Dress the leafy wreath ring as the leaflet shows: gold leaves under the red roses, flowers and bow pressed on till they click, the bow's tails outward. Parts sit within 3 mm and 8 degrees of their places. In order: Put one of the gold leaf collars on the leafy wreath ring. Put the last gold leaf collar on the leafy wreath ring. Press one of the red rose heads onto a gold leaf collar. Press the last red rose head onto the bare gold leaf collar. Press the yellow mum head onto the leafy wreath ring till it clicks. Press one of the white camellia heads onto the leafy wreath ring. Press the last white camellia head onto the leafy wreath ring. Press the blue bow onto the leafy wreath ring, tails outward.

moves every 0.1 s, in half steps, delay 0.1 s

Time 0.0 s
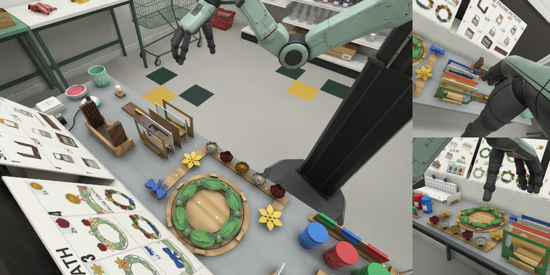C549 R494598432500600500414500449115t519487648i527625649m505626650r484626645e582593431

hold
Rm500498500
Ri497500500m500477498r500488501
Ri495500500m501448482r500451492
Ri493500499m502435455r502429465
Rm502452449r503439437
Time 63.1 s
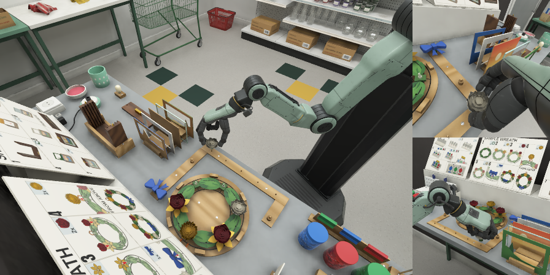C549 R509661383491594466403499523046t520523648i530589650m508589650r487549573e620652405

R474464426r500501497
R468484411
R468494405r500501497
R468498403
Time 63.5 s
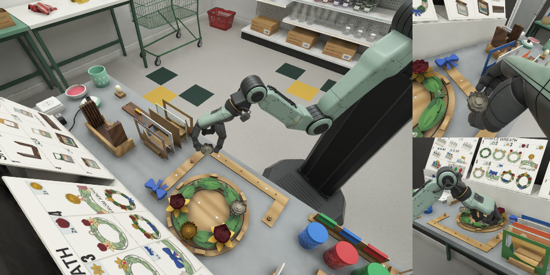C549 R504654367492594466403500523046t520523648i530589650m508588650r487550570e611648399

R470500407
R473512418r500501499
R477522434
R488526463
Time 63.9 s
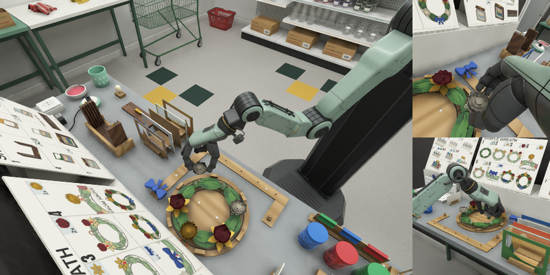C549 R498655349492594466403500522046t520523648i530589650m508588650r487551568e605643390

R497524488
R500516500
R500506502
hold
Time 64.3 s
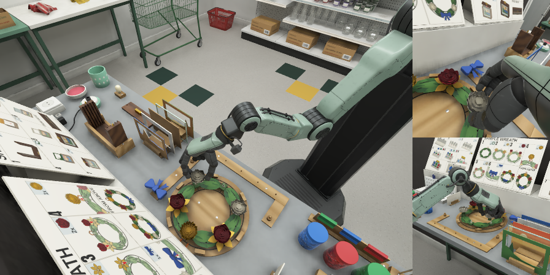C549 R496660344492594466403500522046t520523648i530589650m508588650r487551568e605643388

hold
R500500500500498500500t500518497i500491498m500491498
R496500498500492500500t500520496i500490498
R490500497500488500500m500490497
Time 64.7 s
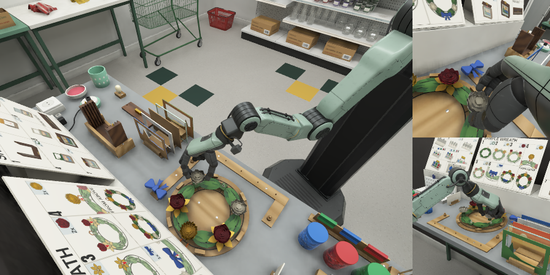C549 R496660344492594466402500522046t520523648i531588650m508588650r487551568e605643389

R488502497500486500500t501520496i499490498
R494504499t502520496
R498504500
R500504500
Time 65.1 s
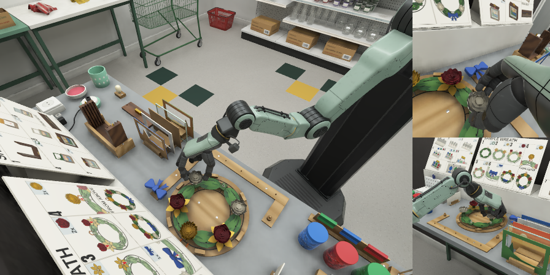C549 R495661344495594466401500514046t519523648i531588650m508588650r487551568e603642389

R500508500
R500512500
R500512500
R502512500
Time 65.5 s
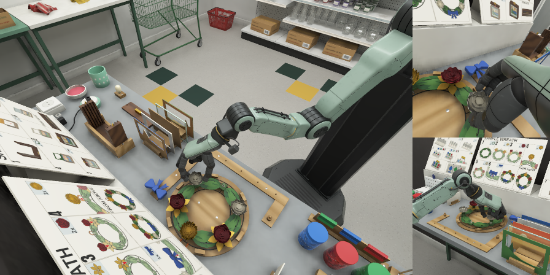C549 R494663344495594465401500514046t519523648i531588650m508588649r487551568e603642389

R502510500
R500506500
R500504500500498500500
hold
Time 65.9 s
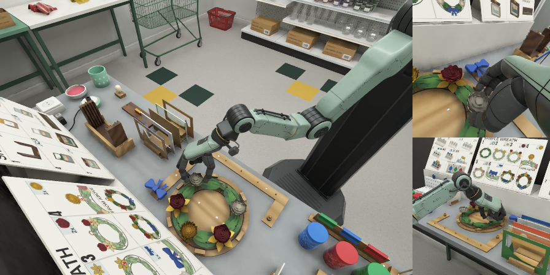C549 R495664344495594465401500514046t519523648i531588650m508588649r487551568e604643390

R500504500500500500500
Rt503523495i498489498m500490497
Rt504536490i498482496m500483495
R500506500t505544485i498478494m499479493
R500510500i498478494
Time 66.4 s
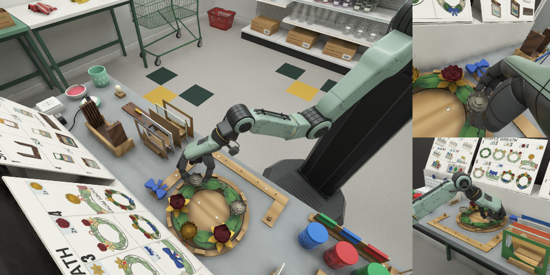C549 R495664344495594465401499513045t520524648i531588650m508588649r487551568e604643390

R500514500t505545484i497477494m499478493
R500520500
R500524500
R500528500
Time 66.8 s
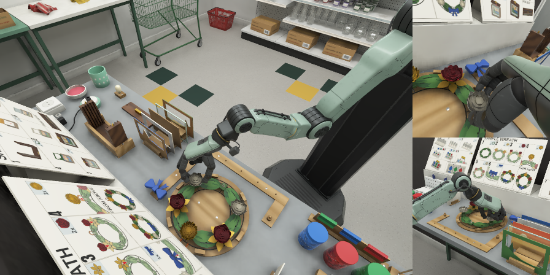C549 R495664344494593465401499513044t520524648i531588650m508588649r487551568e604643390

R500534500
R500536500
R500540500
R500546498
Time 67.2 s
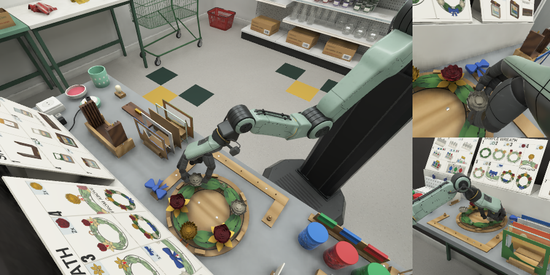C549 R495665344493593464401498513044t521524648i531588650m508588649r487551568e605643390

R498504498502500498500
R498504498
hold
hold
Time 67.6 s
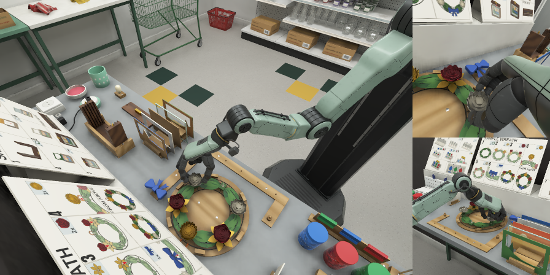C549 R494665344494593465401498513044t521524648i531587650m508587649r487551568e605643390

hold
hold
R502506500500500496500t503537489i498481495m500482494
R502504500t501514498i499493499m500493499
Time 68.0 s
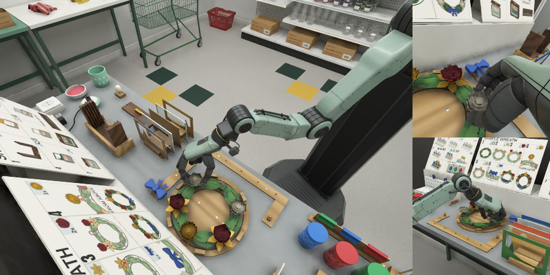C549 R494665344494593465401498513044t521524648i531588650m508588649r487551568e605643390

R502502500t500499500i500501500m500500501
Rm500501500
Ri500501500
Rt500500499i500501500m500501500
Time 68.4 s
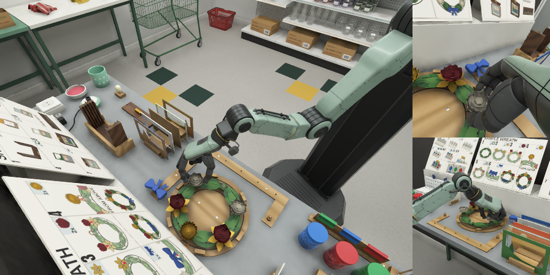C549 R495665344495593465401499513049t521522648i531590650m508589650r487551568e604643390

R500500500t500498500i500502500m500502500
Rt499493500i500506500m500506500r500499503
Rt499491501i499509500m500510500r500499506
R500494500t499497500i500504500m500505500r500499506
R500482500t499498500i500504500m500504500r500499507
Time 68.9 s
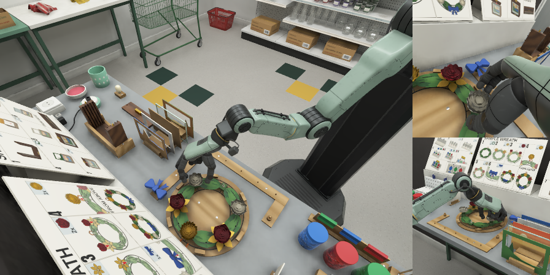C549 R495665344495593465401500513064t520515649i531597650m508597650r487550572e604643390

R498466498t499499500i500502500r500499506
R492446499i500502500m500501500r500499505
R482440498500506500500t500498500i500501500m500501500r500499503
R465456494498518500500t500495500i500504500m500504500
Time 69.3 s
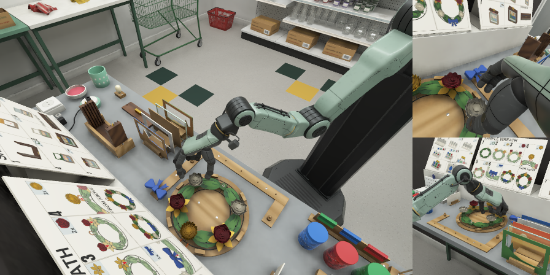C549 R493655343495593465401499514067t520513649i531599650m508599650r487549579e602641389

R451480491496528498500t500492500i500508500m500508500
R441494490496530500500t500489500i500511500m500511500
R436500489496530500500t500490500i500509500m500510500
R436500487494532501500t500494500m500506500
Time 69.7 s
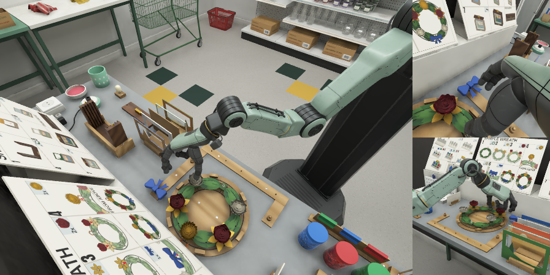C549 R483651342489593464405501531081t519506649i531607650m508606650r487548580e594634385

R436500489494532503500
R436500489496532502500
R440504488496532502500
R447510490496530502500
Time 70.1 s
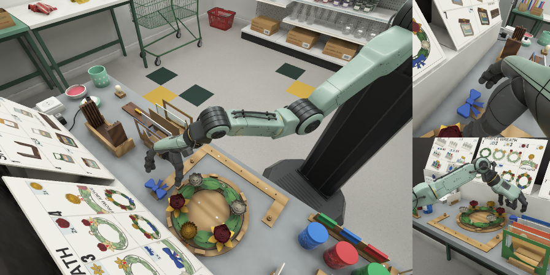C549 R469651339481591464415503552093t519500649i531612650m508612650r487548580e585624379

R461526492496522502500
R477546496
R492556499500504500500
R498544500
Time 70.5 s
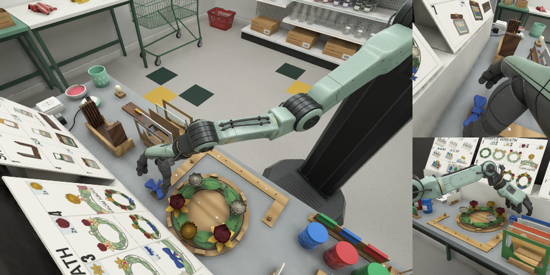C549 R460657337475590465424504565093t519500649i531612650m508612650r487548580e579615374

R500524500
R502510500
hold
hold
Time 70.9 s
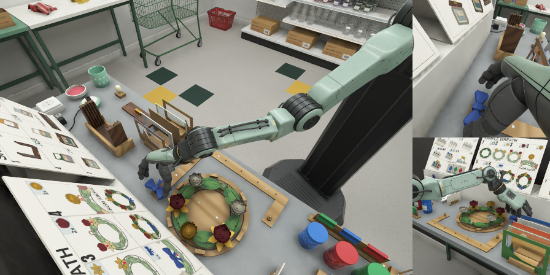C549 R459663337474590465425504565093t519500649i531612650m508612650r487548580e579615374

hold
R500516500500498502500
R498528502
R500532502
R500528500t500502500i500499500m500498500
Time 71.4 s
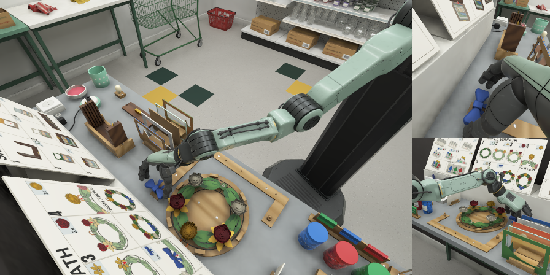C549 R459667337474590465424503565093t519500649i531612650m508612650r487548580e579616375

R500520500t500505500i500495500m500495500
R500508500t500509500i500492500m500492500
Rt500511500i500490500m500490500
Rt500499500i500496500m500494500
